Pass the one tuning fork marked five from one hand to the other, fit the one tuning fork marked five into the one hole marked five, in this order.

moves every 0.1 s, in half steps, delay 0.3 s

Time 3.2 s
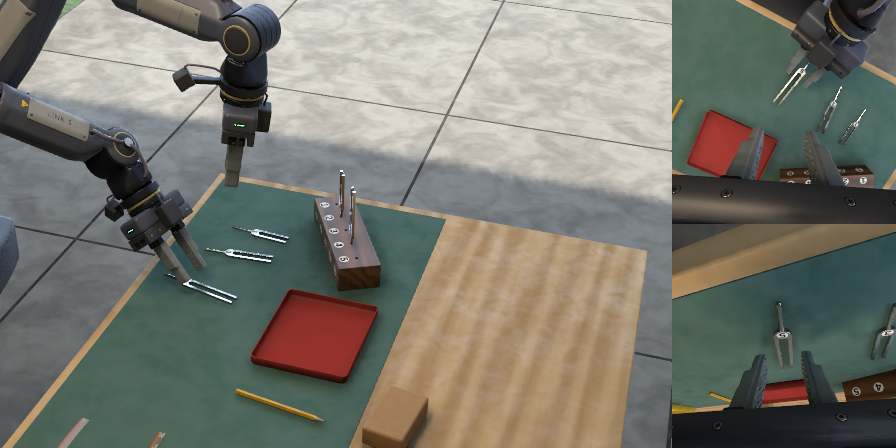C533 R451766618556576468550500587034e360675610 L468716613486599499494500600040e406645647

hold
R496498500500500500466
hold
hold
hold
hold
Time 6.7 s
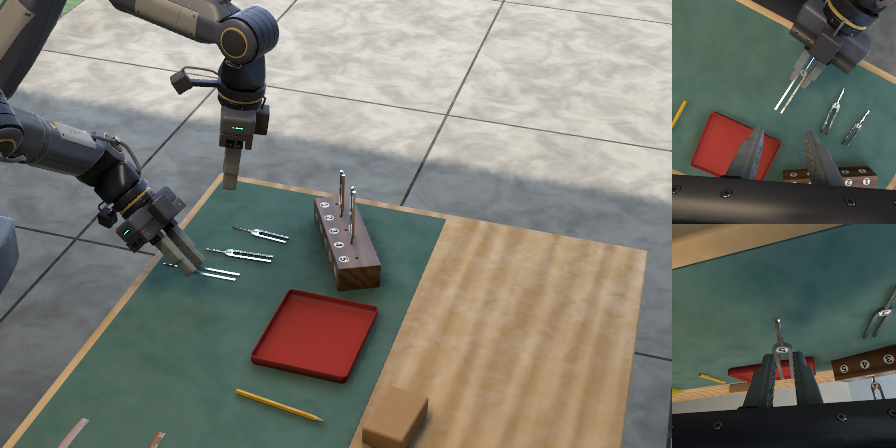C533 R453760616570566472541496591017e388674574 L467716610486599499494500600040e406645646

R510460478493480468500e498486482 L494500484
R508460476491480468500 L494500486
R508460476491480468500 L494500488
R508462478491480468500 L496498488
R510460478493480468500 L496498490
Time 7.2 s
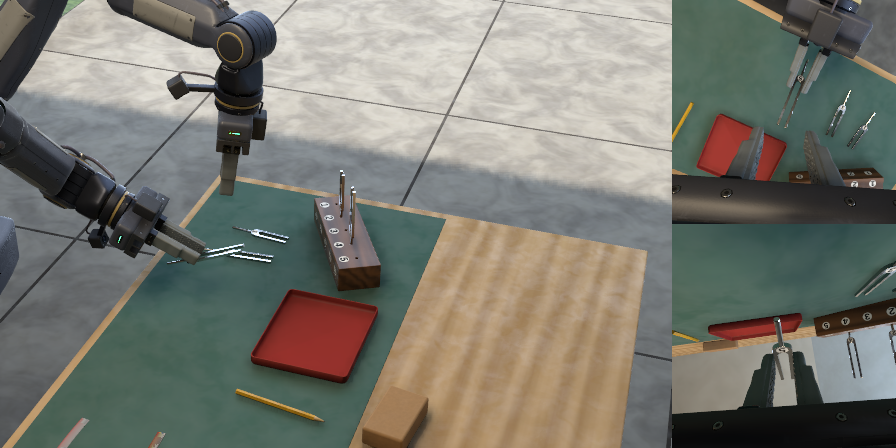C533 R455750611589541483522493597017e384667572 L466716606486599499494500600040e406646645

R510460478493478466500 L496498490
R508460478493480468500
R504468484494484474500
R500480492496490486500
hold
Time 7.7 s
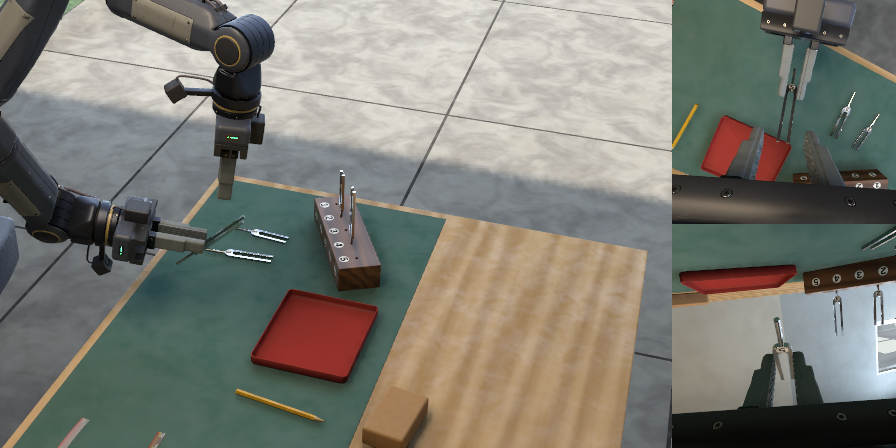C533 R458740605599513499502497600017e384665569 L466716604486599499494500600040e407646643

R498498498500500498500
hold
hold
hold
hold
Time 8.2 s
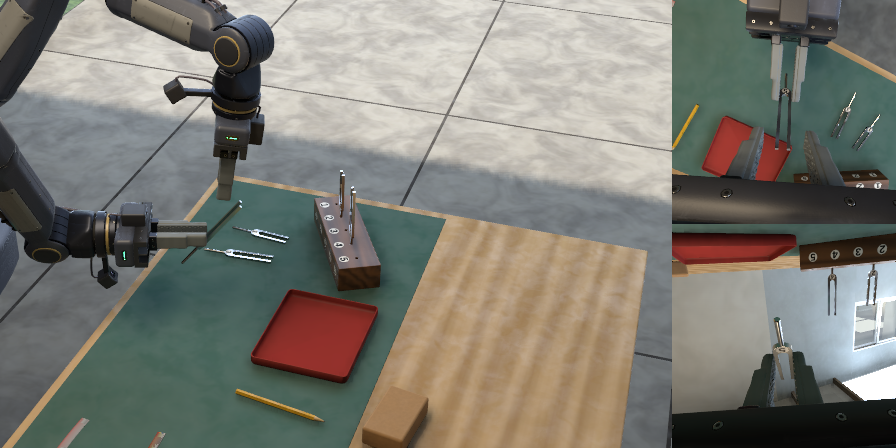C533 R459736603600502507493500600017e385665567 L465716604486599499494500600040e407646643

hold
L496498498
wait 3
L494528498500498500500
L490558498
L490572498
L490566498
L490554498
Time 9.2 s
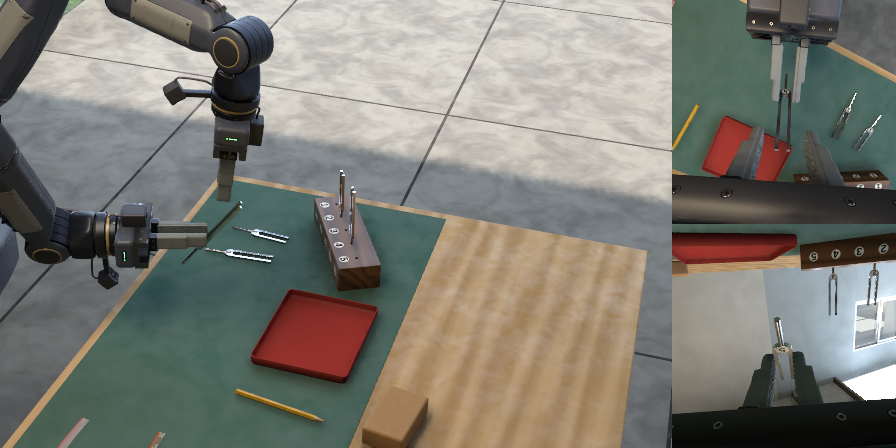C533 R459736603600501506494500600017e385665567 L465716603486599499494500600040e407646643

L490540498
L494520498
hold
hold
L498498500500500498460
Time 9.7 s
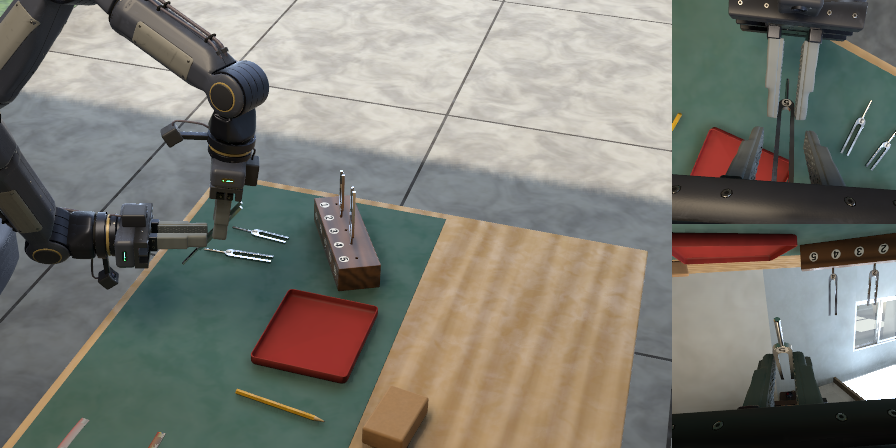C533 R459736603600501506494500600017e385665567 L463734603486599499493500600040e409648643

hold
hold
hold
hold
L496498498
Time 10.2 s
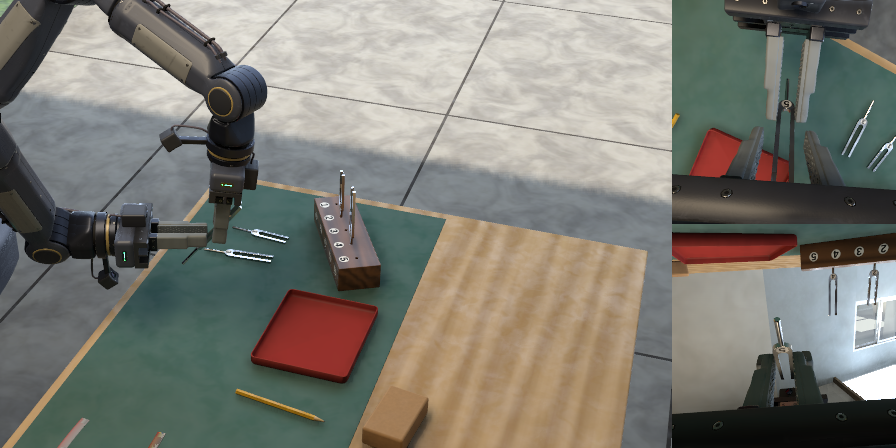C533 R459736603600501506494500600017e385665568 L463735603487599499493500600040e409648643

hold
hold
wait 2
R498498500500500500533
hold
hold
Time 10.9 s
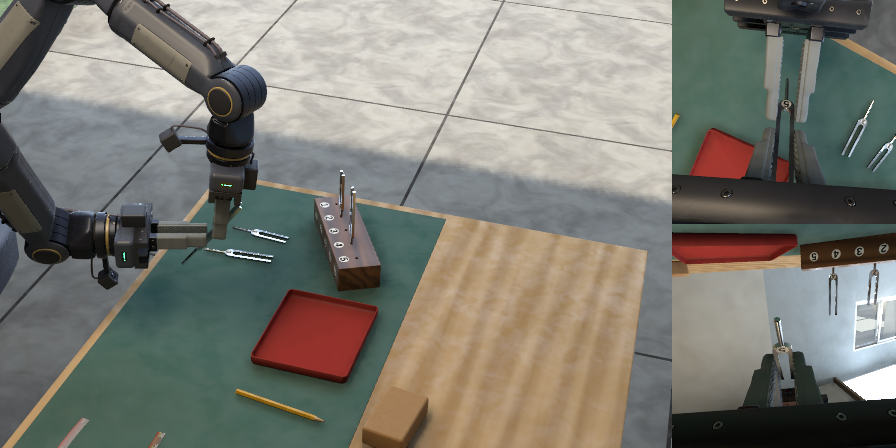C533 R459736603600501506494500600017e385665568 L463735603487599499493500600018e409648643

hold
hold
hold
hold
hold
R492498498 L514494502502498496500
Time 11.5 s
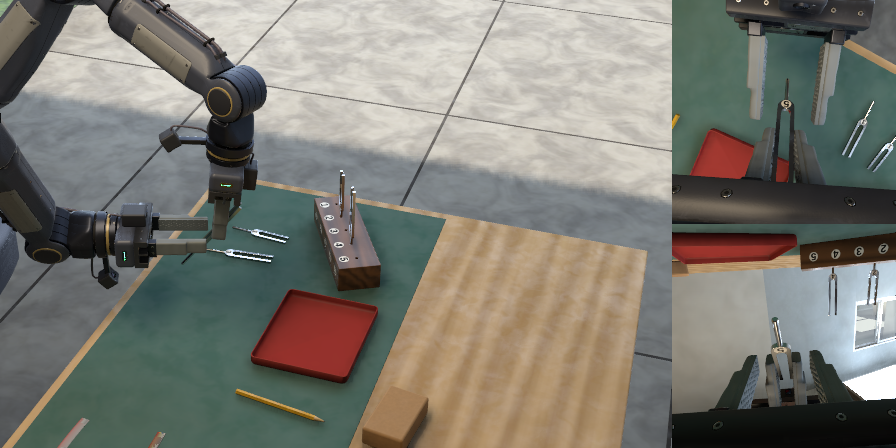C533 R459736603600501506494500600050e385665568 L463735603487599499493500600018e409648643

R484498496 L540488507502496486500
R476498494 L562484515504496476500
R472498493 L572482523503496466500
R468498485 L573484527505494464500
R465500473500500502500 L575486533505494462500
R471504461500500508500 L575490535505494462500
R479506448500500516500 L575496539505494462500
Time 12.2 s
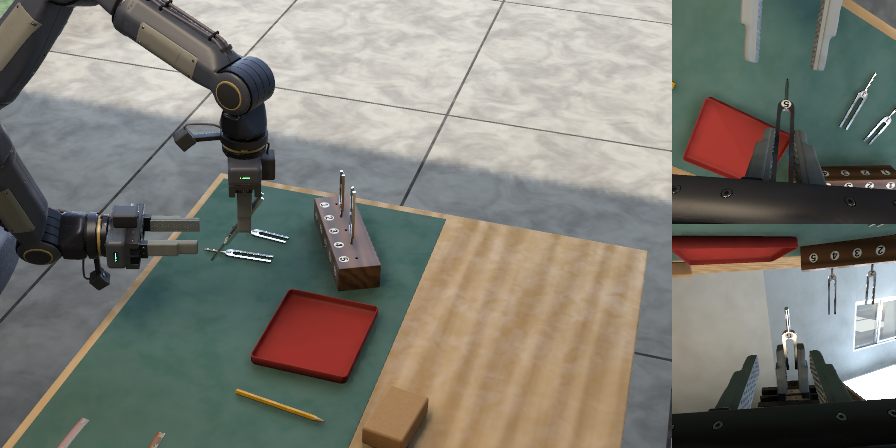C533 R455736602600502506494500600050e384664567 L475733606501600501490499600018e409648643

R485508440500500520500 L575502541505494462500
R489512436498500522500e479464448 L573508541505494464500
R493512436498500524500 L573514539505494464500
R493510440498500522500 L573520535503494468500
R491508448498500520500e485480432 L569520527504496476500
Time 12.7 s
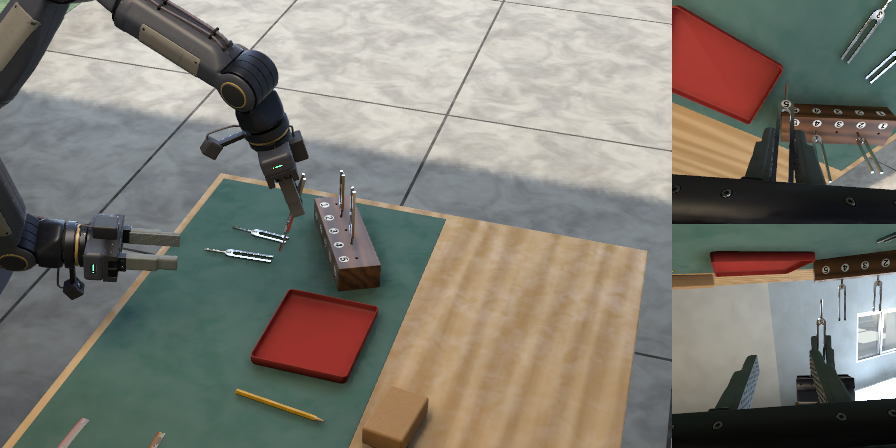C533 R449737592599511507493500600050e382658559 L495731616533594506484499599018e408647643

R489508456498500518500e491488430 L560520523502498488500
R491504470500500512500e493494444 L548518515
R494500486500500506500e495498472 L536514509
L522508504
hold
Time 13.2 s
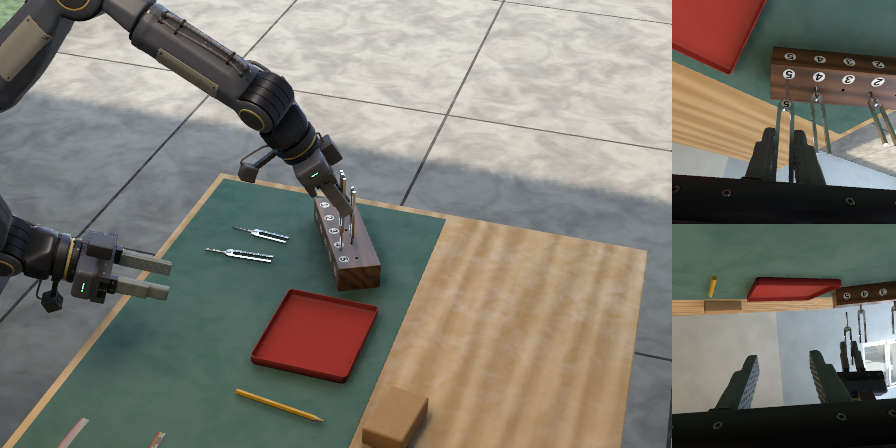C533 R447740578595530506493500600050e377652543 L513736624553584511480500598018e414652640

L500498500
hold
hold
L496504500
L496510500
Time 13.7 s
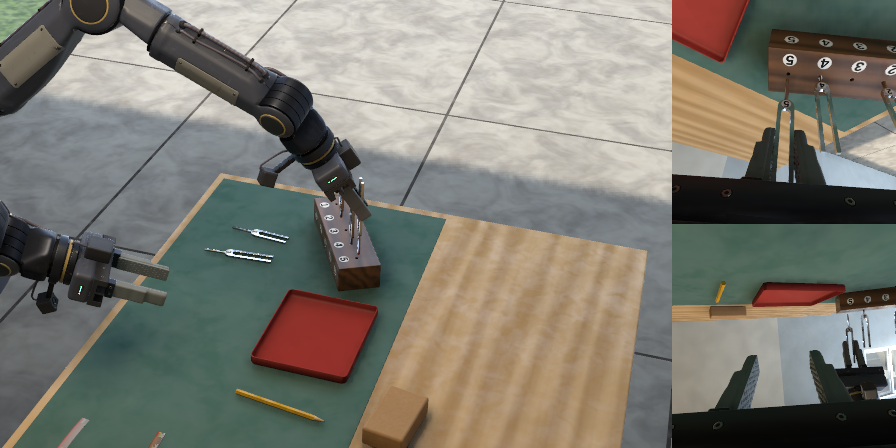C533 R447740576594533506493500600050e376651540 L519738625554584511480500598018e418657640

L496512500
L496510500
L496510500
L498514500
L498516500
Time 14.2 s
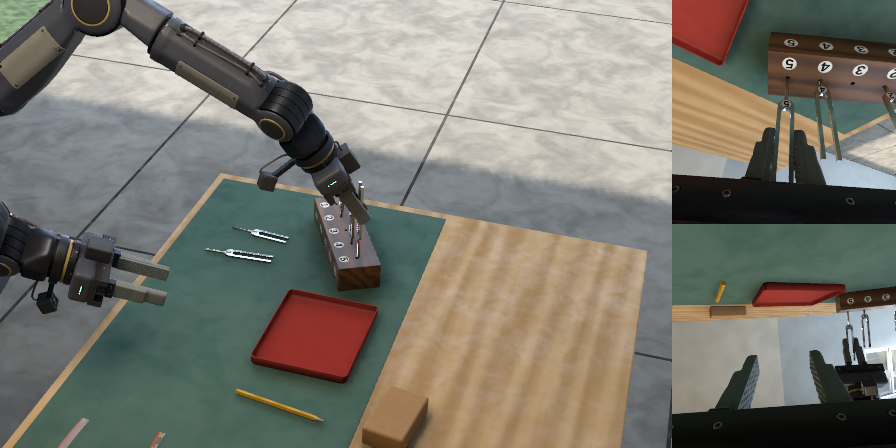C533 R447740576594532506493500600050e376651540 L519740625554584511480500598018e419657640

hold
hold
L496508500500500502500
L496500500
L496494500
L496488500
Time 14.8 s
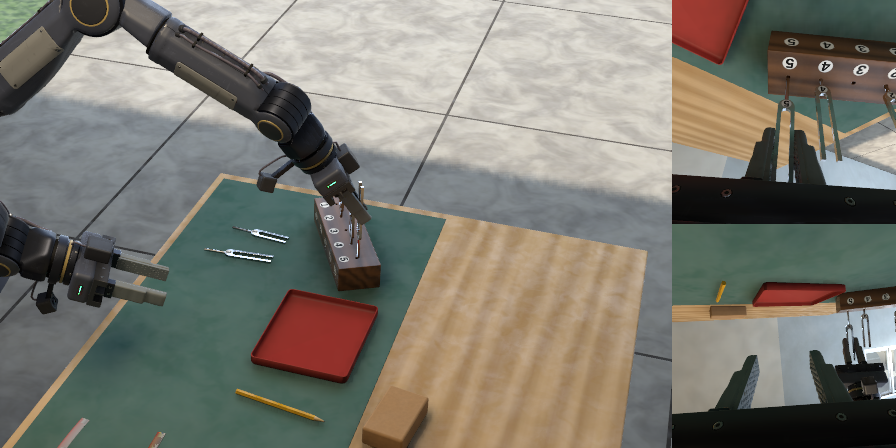C533 R447740576594532506493500600050e377652540 L519740625555583511480500598018e419657639

hold
hold
hold
L498502498
L498506498
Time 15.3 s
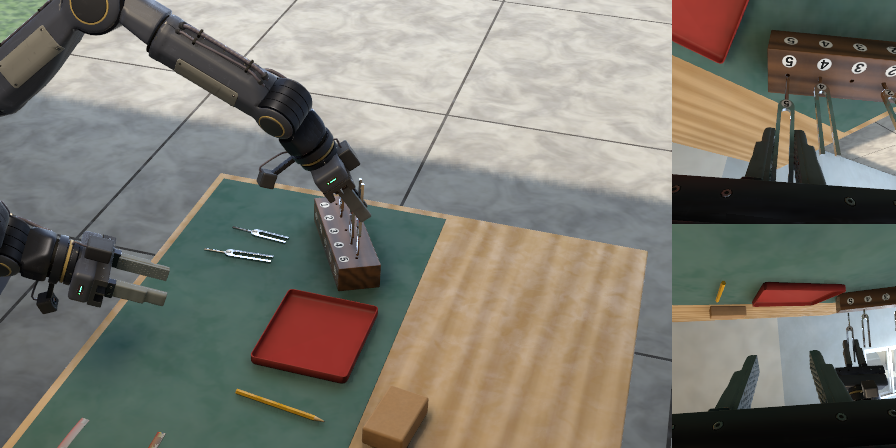C533 R447740576594533506493500600050e376651540 L519739625554584511480500598018e418657640

L498508500
L496506500
L496508500
L498514500
L498514500
hold
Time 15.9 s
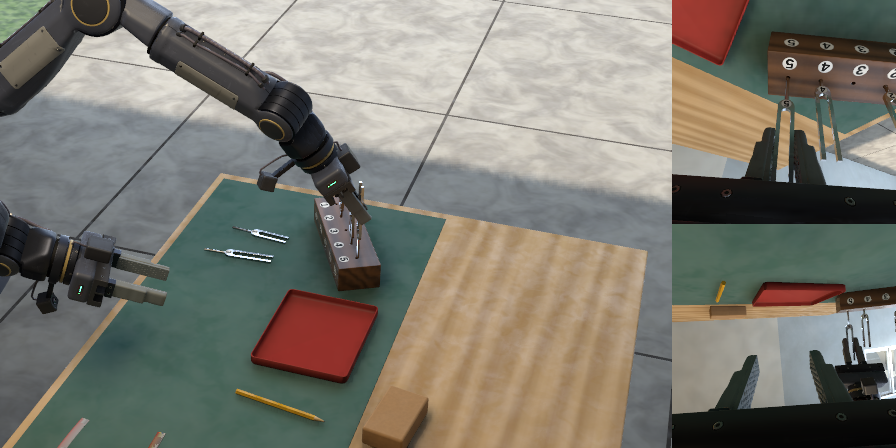C533 R447740576594532506493500600050e376651540 L519740625554583511480500598018e419657640

hold
L496506500
L496500500
L496492500
L496488500
hold
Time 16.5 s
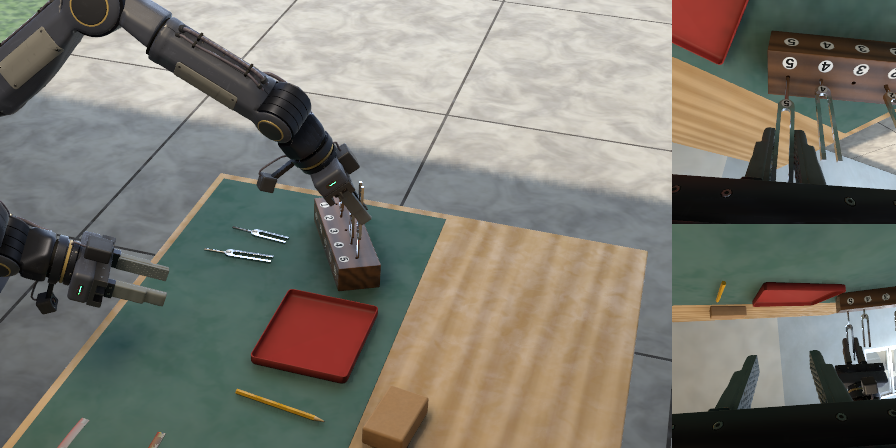C533 R447740576594532506493500600050e377652540 L519740625555583511480500598018e419657639

hold
L498496498
Le502504506
hold
hold
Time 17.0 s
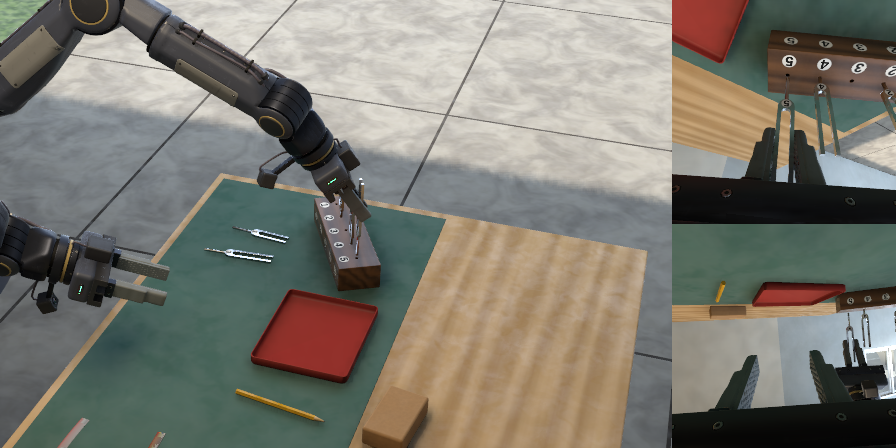C533 R447740576594532506493500600050e376651540 L519739626554584511480500598018e418657640

L496500500502500492500
L494502500502502488500
L494502498502502490500
L496502500
L498506500
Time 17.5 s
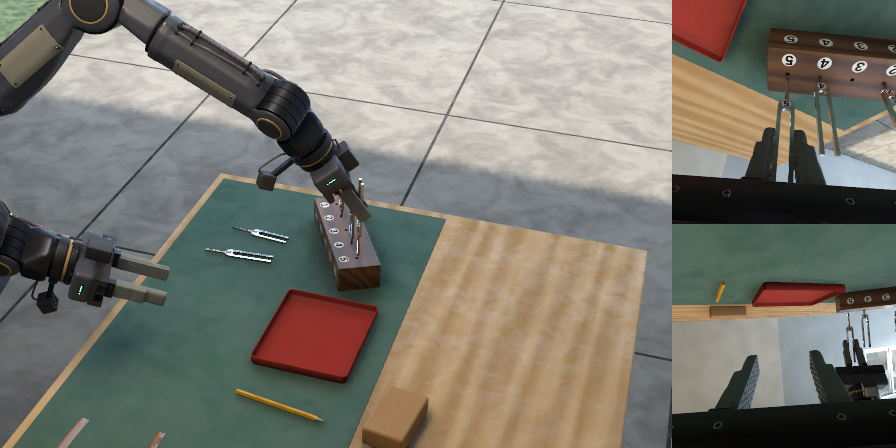C533 R447740576594533506493500600050e376651540 L519739626557582511481500598018e418657640

L498508498
L498508498
L498514498
hold
hold
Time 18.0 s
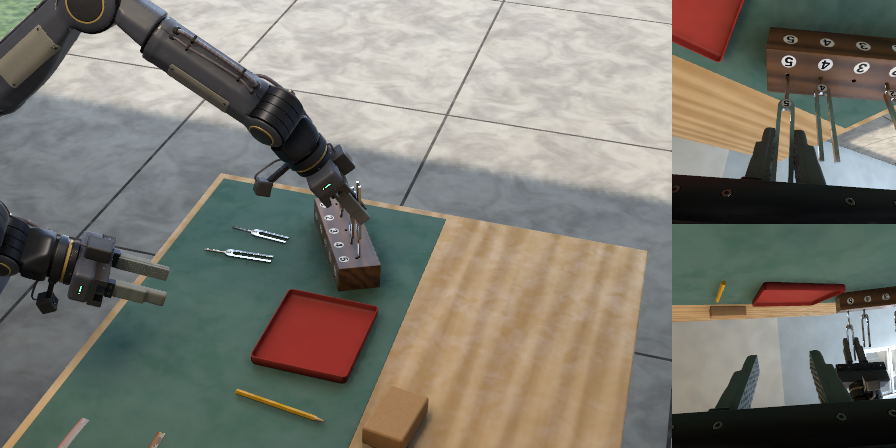C533 R447740576594532506493500600050e376651540 L518740626559580511481500598018e417656639

L496506498
L496500500
L496494500
L496488500
R496498500
L498492498
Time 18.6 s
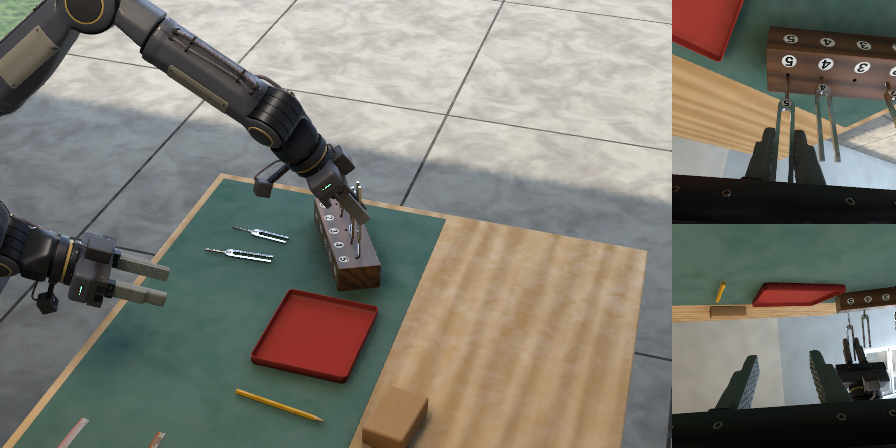C533 R447740576594533506493500600050e376652540 L518740625559580512481500598018e417656638

L498496498
hold
hold
L498500500
L498506498
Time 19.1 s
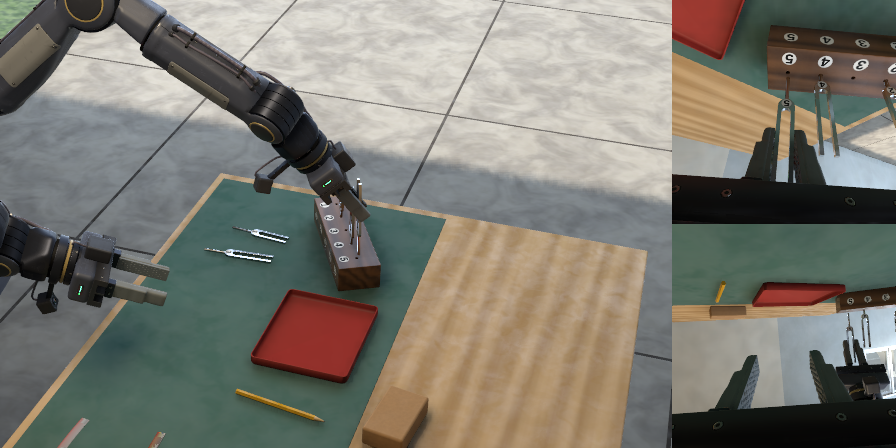C533 R447740576594533506493500600050e376652540 L518739625559580511481500598018e417655639

L498508498
L496508498
L496508500
L496512500
hold
hold
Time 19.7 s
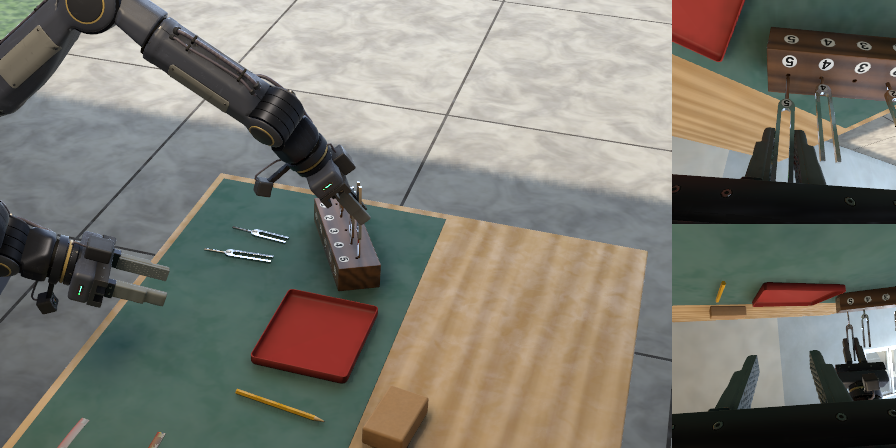C533 R447740576594532506493500600050e376651540 L518740625559580511481500598018e417656639

L498506500
L496498500
L496492500
L496486500
hold
hold
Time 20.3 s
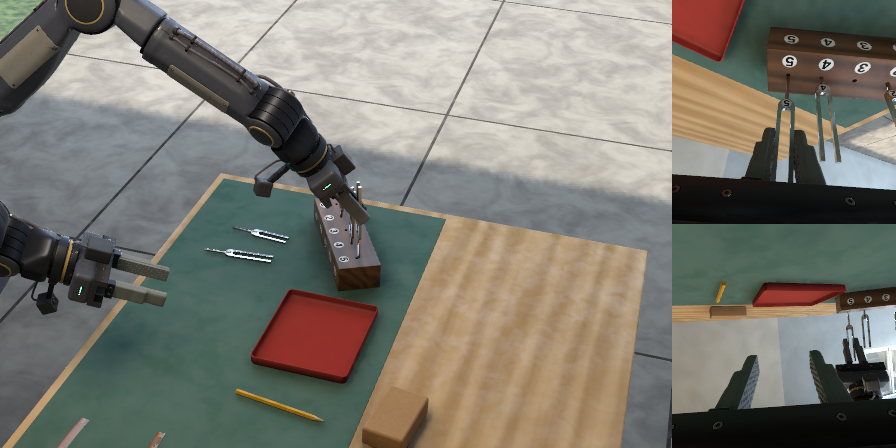C533 R447741576594533506493500600050e376652540 L518740625559580511481500598018e417656638

hold
L498502498
L498506498
L498508498
L498508498
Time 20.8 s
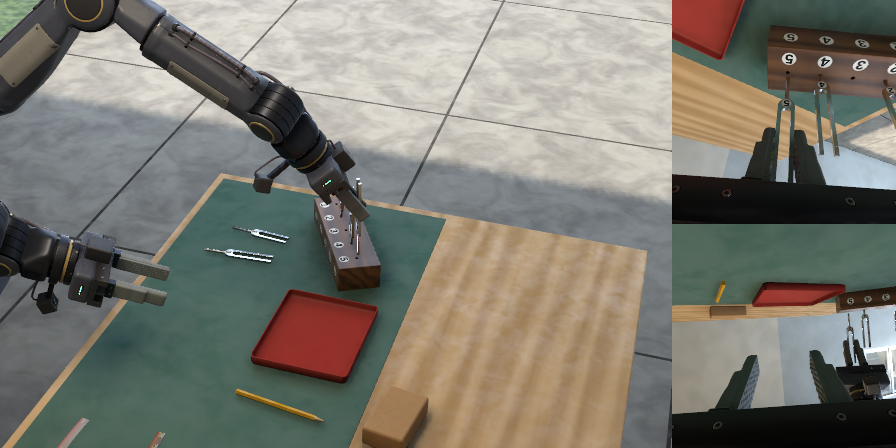C533 R447740576594532506493500600050e376651540 L518739625559580511481500598018e417655639

L498508500
L498512500
hold
hold
L498506500
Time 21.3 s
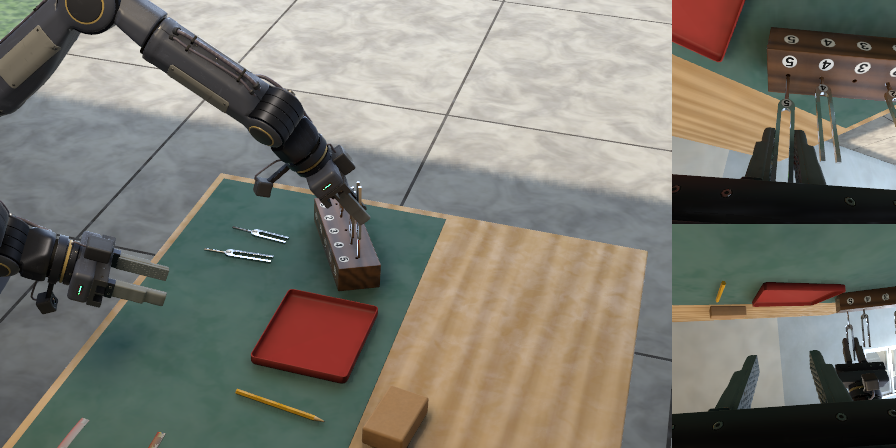C533 R447740576594532506493500600050e376651540 L518740625559580511481500598018e417656638

L498498500
L496492500
L496486500
hold
L498492498
hold
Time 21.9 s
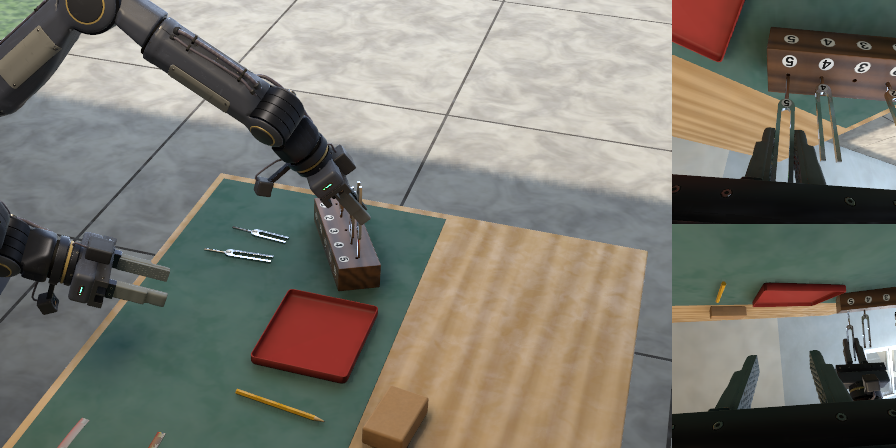C533 R447741576594533506494500600050e376652540 L519740625559580511481500598018e417656639

hold
L496498500498500502500
L496500500498500504500
L498500500
L498504500
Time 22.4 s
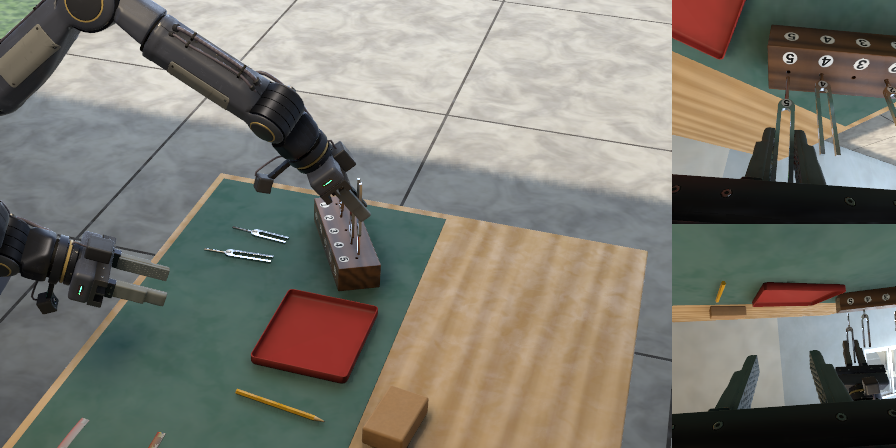C533 R447740576594532506493500600050e376652540 L519739625559580511481500598018e417655639

L496504498
L496506500
L496508498
L498510500
hold
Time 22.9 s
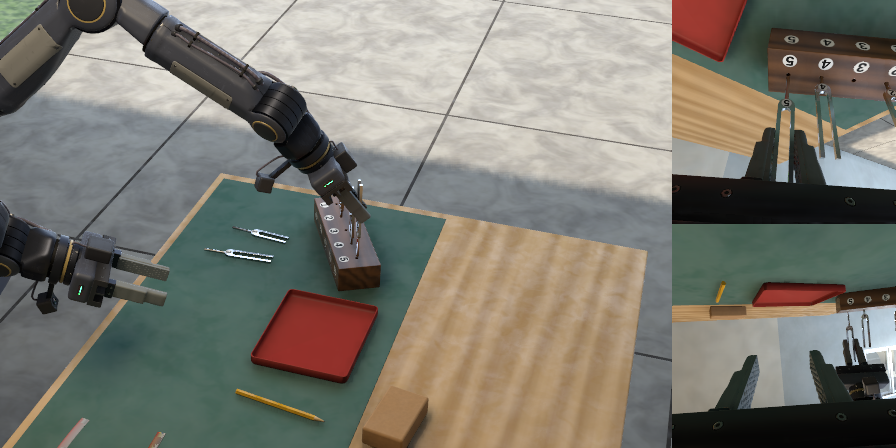C533 R447740576594533506493500600050e376652540 L518740625557581511481501598018e418656640

hold
hold
hold
hold
hold
L498496500
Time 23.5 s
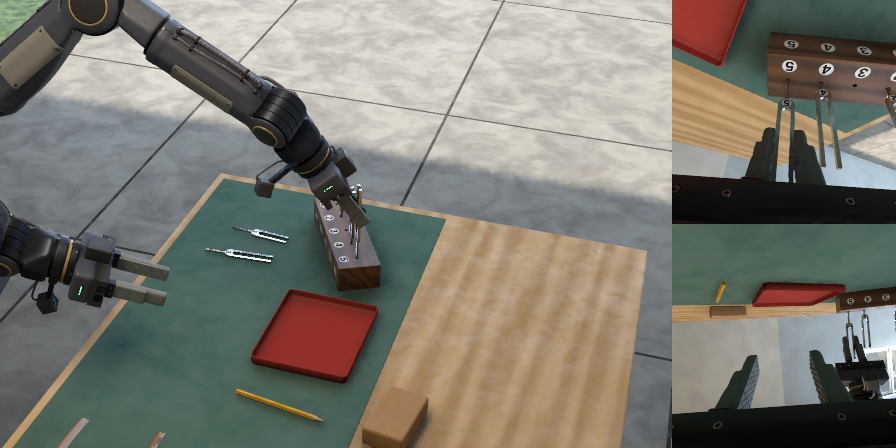C533 R447740576594533506493500600050e376652540 L518741625557581510481501598018e418657639

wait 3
L498506500
L498514500
L498520500
L498518500
L498514500
L498510500
L498506500
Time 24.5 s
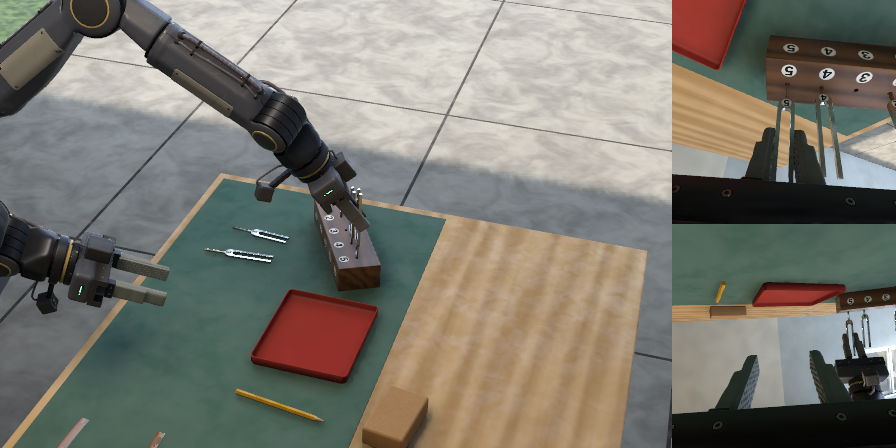C533 R447740576594532506493500600050e376652540 L518744625557581510481501598018e419657639

hold
hold
L498502500500500502512
hold
hold
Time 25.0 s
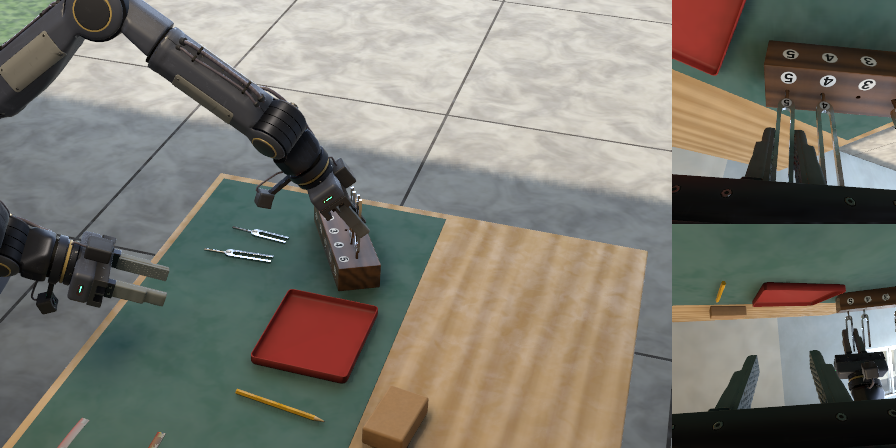C533 R447740576594532506493500600050e376652540 L518746625557581510481501598018e420658638

hold
hold
hold
L488492496
L470484493
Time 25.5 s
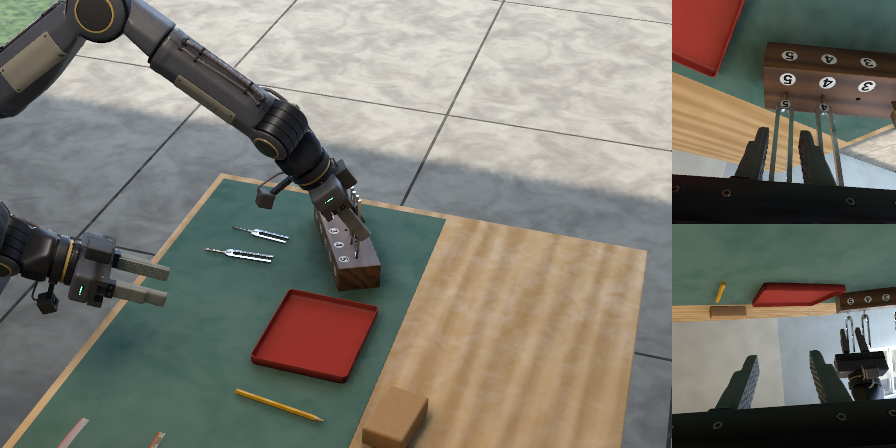C533 R447740576594533506493500600050e376652540 L519747626556582510481501598030e420659638

L446474487
L426462485
L414454482
L408450482
L412454482
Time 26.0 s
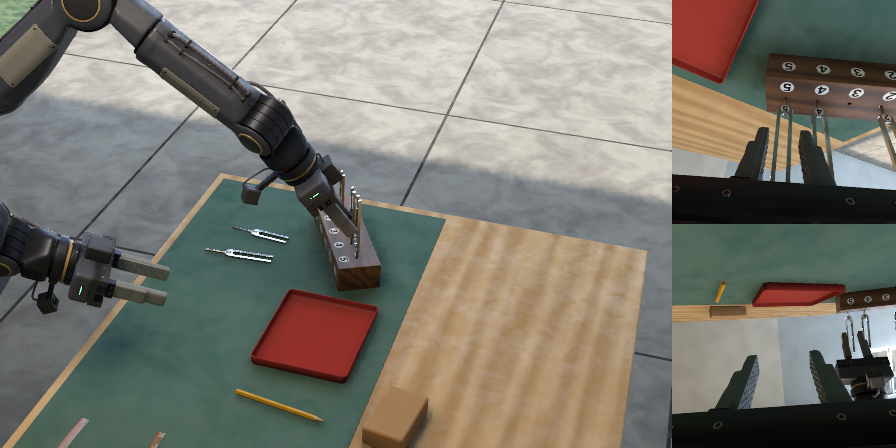C533 R447740576594533506493500600050e376652540 L513745624557582510481501598030e416654638

L426460485500498500500
L448474491
L476488496
hold
hold
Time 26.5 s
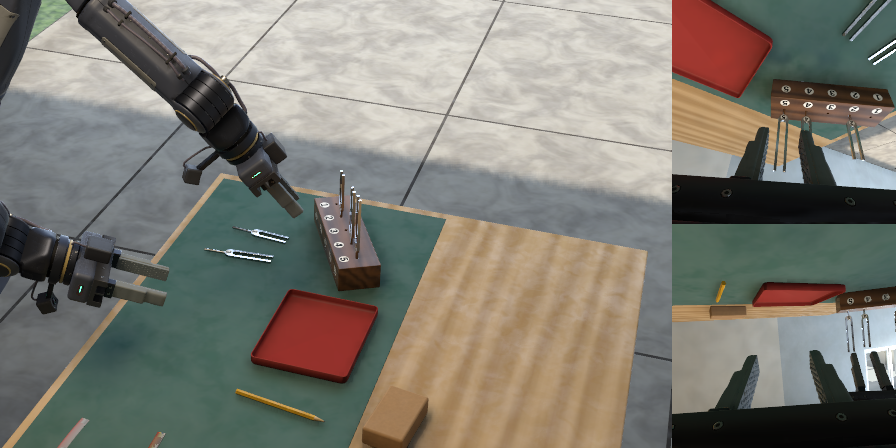C533 R447740576594532506493500600050e376652540 L491733620557581510481501598030e399640639

hold
hold
hold
hold
hold
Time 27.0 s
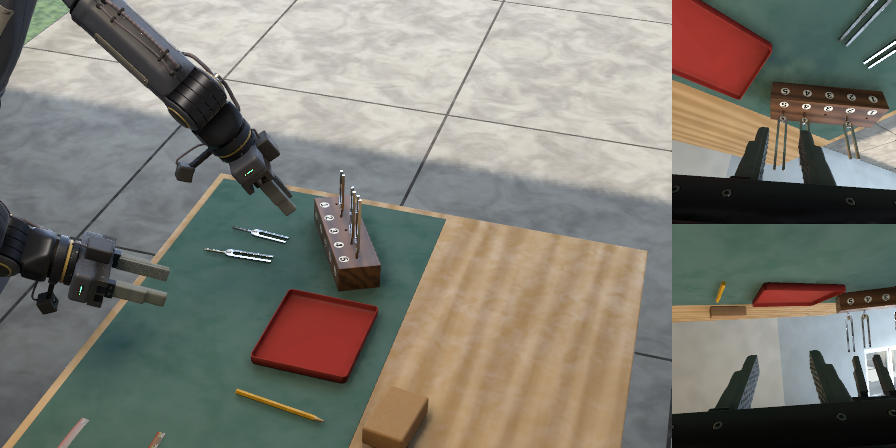C533 R447740576594533506493500600050e376652540 L489732620557582511481501598030e396639639

hold
hold
hold
hold
hold
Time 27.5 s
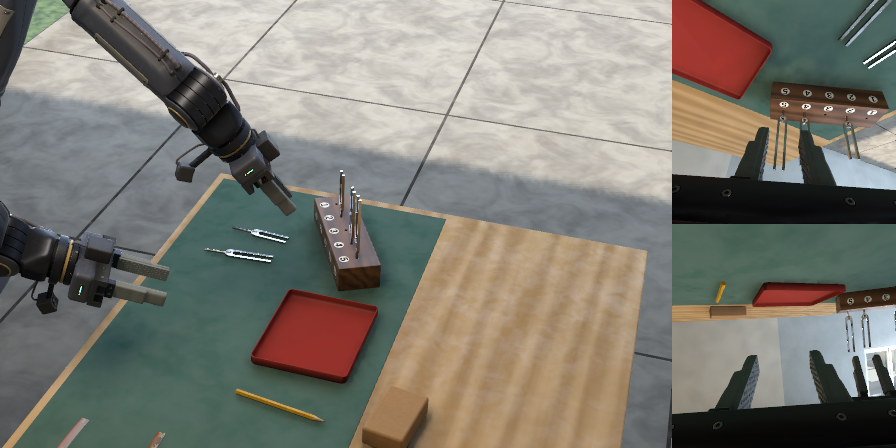C533 R447740576594532506493500600050e376652540 L489732620557582511481501598030e396639639

done
